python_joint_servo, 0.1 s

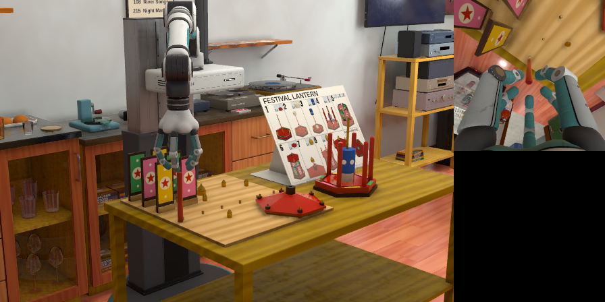R joints 39 68 44 0 68 -22, 628 -463 173, 0 0 -100, 96 -29 0, 43, tips 0 -29 147, 28 -9 147, 17 24 147, -17 24 147, -28 -9 146. Torso joints 801. Base. Camera 1925 -1450 605, -73 65 -24, 67 75 0
arm.servo_j([0.685, 1.190, 0.770, 0.001, 1.182, -0.392])
arm.gripper.move(0.043)
arm.move_thumb(0.000, -0.029, 0.147)
arm.move_index(0.028, -0.009, 0.147)
arm.move_middle(0.017, 0.024, 0.147)
arm.move_ring(-0.017, 0.024, 0.147)
arm.move_little(-0.028, -0.009, 0.146)
torso.move(0.801)
base.move(0.000, 0.000, 0.000)

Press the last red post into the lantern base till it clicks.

arm.servo_j([0.685, 1.197, 0.766, 0.001, 1.180, -0.392])
arm.gripper.move(0.042)
arm.move_thumb(0.000, -0.028, 0.147)
arm.move_index(0.026, -0.009, 0.147)
arm.move_middle(0.016, 0.023, 0.147)
arm.move_ring(-0.017, 0.023, 0.147)
arm.move_little(-0.027, -0.008, 0.146)
